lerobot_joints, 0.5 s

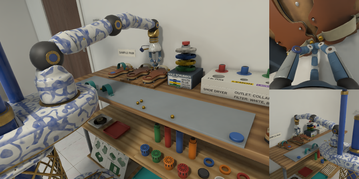R joints 1 71 -2 31 2 78 -32, 717 -14 79, 1 0 -100, 87 50 1, 0, tips 0 -3 144, 5 4 147, -4 5 147. Torso joints 540. Base. Camera -159 -640 370, 66 64 -40, 66 -74 -10
{"j1.pos": 0.8, "j2.pos": 70.5, "j3.pos": -1.7, "j4.pos": 30.9, "j5.pos": 1.7, "j6.pos": 77.7, "j7.pos": -31.6, "grip.pos": 0, "thumb_x.pos": 0.0, "thumb_y.pos": -2.8, "thumb_z.pos": 144.0, "index_x.pos": 5.3, "index_y.pos": 4.2, "index_z.pos": 146.9, "middle_x.pos": -4.1, "middle_y.pos": 4.8, "middle_z.pos": 147.2, "t1.pos": 540.3, "forward.pos": 0.0, "left.pos": 0.0, "turn_left.pos": 0.0}

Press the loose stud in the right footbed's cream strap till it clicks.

{"j1.pos": 5.7, "j2.pos": 70.1, "j3.pos": 3.0, "j4.pos": 32.4, "j5.pos": 6.2, "j6.pos": 77.3, "j7.pos": -36.6, "grip.pos": 16, "thumb_x.pos": 0.0, "thumb_y.pos": -21.4, "thumb_z.pos": 146.9, "index_x.pos": 17.8, "index_y.pos": 10.9, "index_z.pos": 147.2, "middle_x.pos": -17.7, "middle_y.pos": 11.5, "middle_z.pos": 147.6, "t1.pos": 540.5, "forward.pos": -0.1, "left.pos": -0.1, "turn_left.pos": 0.0}
